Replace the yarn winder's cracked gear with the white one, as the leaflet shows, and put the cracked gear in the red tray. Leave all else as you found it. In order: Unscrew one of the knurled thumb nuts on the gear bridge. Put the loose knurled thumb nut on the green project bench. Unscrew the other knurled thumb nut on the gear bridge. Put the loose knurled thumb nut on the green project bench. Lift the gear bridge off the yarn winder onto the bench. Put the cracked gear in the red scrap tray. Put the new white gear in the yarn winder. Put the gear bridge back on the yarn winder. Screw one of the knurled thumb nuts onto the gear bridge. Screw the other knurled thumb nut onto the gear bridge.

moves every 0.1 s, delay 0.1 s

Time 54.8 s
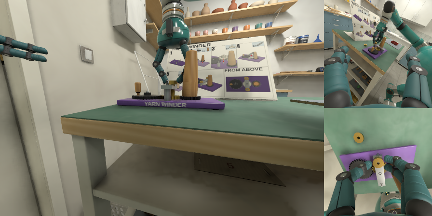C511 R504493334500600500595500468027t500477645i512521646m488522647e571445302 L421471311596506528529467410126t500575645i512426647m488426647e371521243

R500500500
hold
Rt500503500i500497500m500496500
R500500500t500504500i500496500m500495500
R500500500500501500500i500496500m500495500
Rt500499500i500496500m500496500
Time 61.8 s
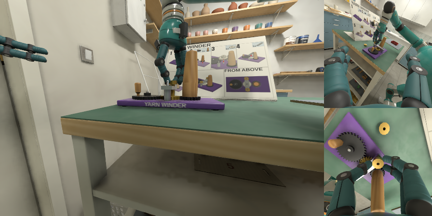C511 R505493334500600500583500555023t500478645i512518646m488518646e571449303 L421472311596506528529467410126t500575645i512426647m488426647e371521243

R500500500501556500500t500504500
R500500500501549500500t500501500
R500500501500511500500t500503499i500499500m500498499
R500500500499469500500t500507498i500496499m500495498
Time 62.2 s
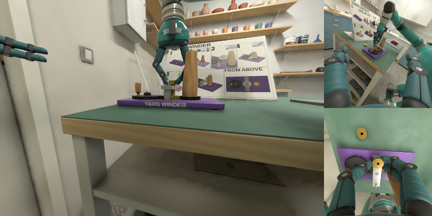C511 R505493334500600500598500480020t500479646i512517646m488517647e571446303 L421471311596506528529467410126t500575645i512426647m488426647e371521243

R500500500499447500500t500510496i500494497m500493497
R500500500500443500500
R500500500500443500500t500510497i500493498m500492498e500504501
R500500500499443500500t500510497
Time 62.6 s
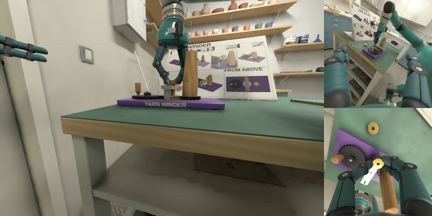C511 R505493334500600500587500550018t500481645i512516645m488516646e571448303 L421471311596506528529467410126t500575645i512426647m488426647e371521243

R500500500499443500500
R500500500499444500500t500507497i500495498m500494498
R500500500499444500500t500502499i500498499m500498499
R500500500500452500500t500499500i500501500m500501500
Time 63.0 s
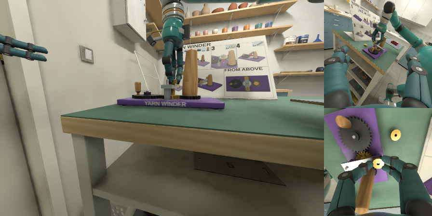C511 R505492334500600500531500595018t500481645i512516646m488515646e570450304 L421471311596506528529467410126t500575645i512426647m488426647e371521243

R500500500500490500500t500498500i500502500m500502500
R500500500500532500500t500498500i500502500m500502500e500495499
R500500500500552500500i500502500
R500500500501556500500m500501500
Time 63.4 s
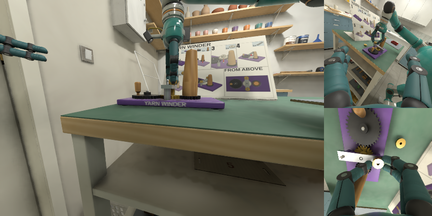C511 R505493334500600500515500599022t500478645i512518646m488518646e570451304 L421471311596506528529467410126t500575645i512426647m488426647e371521243

R500501500501556500500t500501500m500501500
R500500500501557500500i500502500m500503500e501493498
R500499500501557500500t500500501
R500499500501556500500t500503500i500497500m500496500
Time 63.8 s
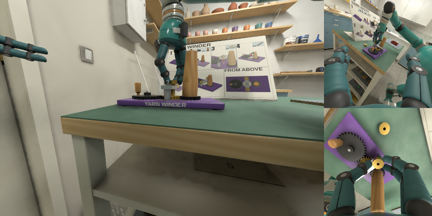C511 R505493334500600500588500547024t500478645i512520646m488520646e571448303 L421471311596506528529467410126t500575645i512426647m488426647e371521243

R500500500500556500500t500505500
R500500500500549501500t500505500e500492498
R500500501500511500500t500502499i500501500m500500499
R501500501500469500500t500505497i500498499m500497498
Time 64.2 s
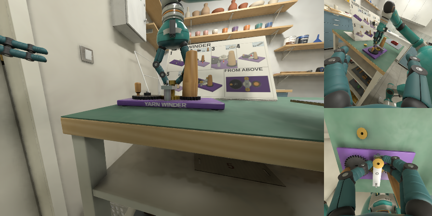C511 R504493334500600500598500480020t500480646i512518646m488517647e571446303 L421471311596506528529467410126t500575645i512426647m488426647e371521243

R501500500500448500500t500509496i500494498m500494498
R500500500500444500500t500511496i500493498m500493498
R500500500499443500500
R500500500499444500500m500493498
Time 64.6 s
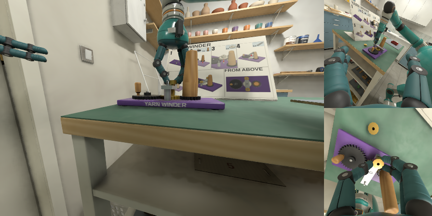C511 R504493334500600500587500550018t500481645i512516646m488516646e571449304 L421471311596506528529467410126t500575645i512426647m488426647e371521243

R501500500499443500500
R501500500500443500500t500508498i500496499m500495499e500503501
R500500500500443500500t500503499i500499499m500498499
R500500500500452500500t500499500i500501500m500501500
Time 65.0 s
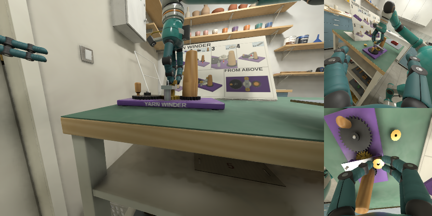C511 R505493334500600500520500598018t500481645i512516646m488516646e571451304 L421471311596506528529467410126t500575645i512426647m488426647e371521243

R500500500499491500500t500498500i500502500m500502500
R500500501500531500500i500502500m500502500
R500500500501552500500
R500500500501557500500m500501500e501493498
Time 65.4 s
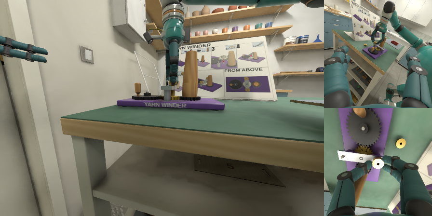C511 R505493334500600500514500599022t500478646i512518646m488518646e570451304 L421472311596506528529467410126t500575645i512426647m488426647e371521243

R500500500500557500500t500500499
R500500500500556500500i500501500m500502500
R500500500501556500500
R500500500501557500500t500503501i500498501m500497501e500492498
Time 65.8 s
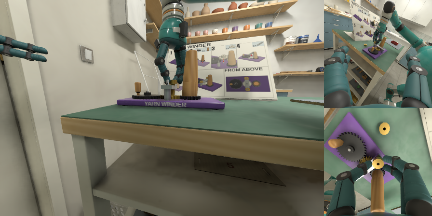C511 R505493334500600500583500556024t500478645i512519646m488519646e571448304 L421471311596506528529467410126t500575645i512426647m488426647e371521243

R500500500501556500500t500503501i500497501
R500500500501548500500t500504500m500496500
R500500500500509500500t500502499i500500499m500499499
R500500500499468500500t500505498i500498499m500496498
